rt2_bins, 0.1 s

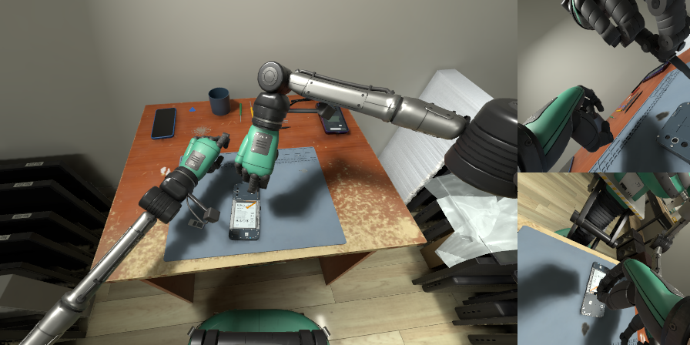R 430 -4 848, 9 8 -99, -96 26 -7, 0, tips 13 38 124, 21 48 122, 4 54 123, -9 33 67, -19 34 62. L 549 96 824, 73 -26 -63, -52 38 -76, 10, tips 17 -29 107, 18 -65 108, 6 -43 74, -10 -40 66, -21 -40 60. Base. Head 0 44. Camera 148 0 1259, 60 0 -80, 0 -100 0

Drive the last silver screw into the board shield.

0 128 128 128 128 128 128 254 128 128 128 128 128 128 128 128 128 128 128 128 128 128 128 128 128 128 128 128 128 228 128 128 128 128 128 128 128 128 128 128 128 128 128 128 128 128 128 128 128 128
